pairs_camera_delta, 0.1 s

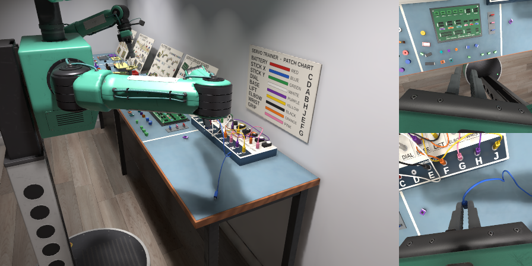R 30 -41 1248, 21 84 51, 37 42 -83, 10. L -344 -398 1540, 22 92 32, 12 30 -95, 19. Base. Camera 669, 0 -90 -44

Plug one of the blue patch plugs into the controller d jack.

R: position x=+10 y=-34 z=+60 rotation rx=+6.9 ry=+3.9 rz=-15.9 grip=-10 | L: position x=+0 y=+0 z=+0 rotation rx=-0.1 ry=+0.0 rz=+0.0 | base forward=+0 left=+0 turn_left=+0.0
